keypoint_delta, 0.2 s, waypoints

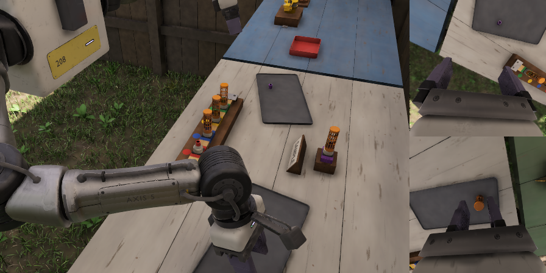R 75 529 328, 29 94 -16, -50 0 -87, 38. L 95 423 1100, 31 95 0, -2 1 -100, 94. Camera 628, 0 63 78, 100 0 0

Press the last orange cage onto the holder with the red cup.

R500503501501500498500500498 L500500500
